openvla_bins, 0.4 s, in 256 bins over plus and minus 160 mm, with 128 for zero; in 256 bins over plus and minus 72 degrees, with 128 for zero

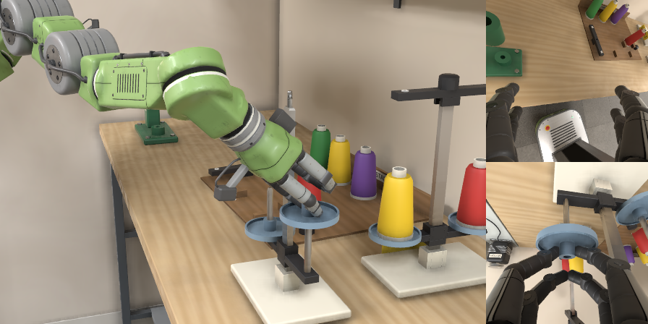R 102 46 895, 63 55 54, -48 -26 83, 16, tips 19 -15 147, 18 17 147, -18 7 144, -18 -5 143. L -369 -216 1660, 63 78 4, 12 -5 -99, 126, tips 18 74 147, 18 -74 147, -18 -74 147, -18 74 147. Base. Camera 516, -1 -95 -31

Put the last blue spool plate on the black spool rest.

128 135 130 128 128 128 3 128 128 128 128 128 128 128 128 128 128 128 128 128 128 128 128 128 128 255 128 128 128 128 128 128 128 128 128 128 128 128 128 128 128
